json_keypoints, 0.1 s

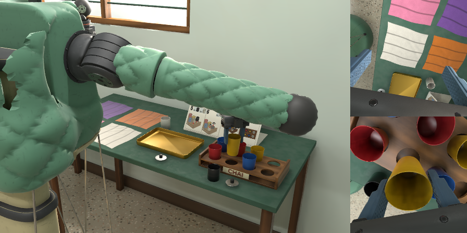R 620 -466 930, 0 1 -100, 64 -77 0, 59. L 679 359 1224, 0 0 -100, 100 -7 0, 110. Base. Camera -739 -871 1626, 82 42 -39, 45 -89 1
{"right": {"points": [620.5, -466.4, 1049.8, 595.0, -435.5, 930.0, 645.6, -496.0, 929.6]}, "left": {"points": [678.4, 359.6, 1344.0, 743.7, 354.9, 1224.2, 614.0, 363.7, 1223.7]}, "base": [0.0, 0.0, 0.000]}

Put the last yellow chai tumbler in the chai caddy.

{"right": {"points": [620.9, -466.1, 1024.4, 597.3, -437.4, 904.5, 644.8, -494.1, 904.4]}, "left": {"points": [678.7, 359.7, 1343.7, 744.0, 355.1, 1224.0, 614.3, 363.6, 1223.5]}}
